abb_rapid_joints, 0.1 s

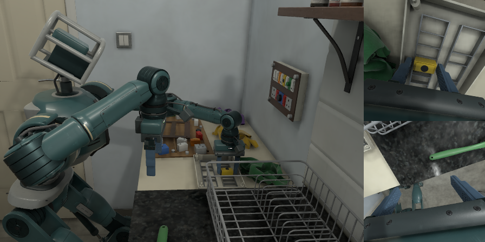R joints 130 61 -98 104 -63 111 -133, 382 -298 249, 0 0 -100, 0 -100 0, 110. L joints 90 -2 -89 34 89 -91 -48, 612 36 32, 0 0 -100, -100 -9 0, 54. Torso joints 258. Base. Camera 488 -971 617, -5 93 -36, 100 6 2
T_ROB_R: MoveAbsJ [130.2,60.6,-98.0,104.2,-63.3,111.1,-132.7], vmax, fine, tool0;
T_ROB_R: g_MoveTo 110.0;
T_ROB_L: MoveAbsJ [90.3,-2.2,-88.6,34.1,88.8,-91.2,-48.2], vmax, fine, tool0;
T_ROB_L: g_MoveTo 54.2;
Set_torso [258.4];
Set_base [0.0,0.0,0.0];

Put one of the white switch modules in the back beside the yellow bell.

T_ROB_L: MoveAbsJ [90.8,-2.3,-88.2,34.0,88.9,-91.8,-48.4], vmax, fine, tool0;
Set_base [-0.1,0.1,0.0];
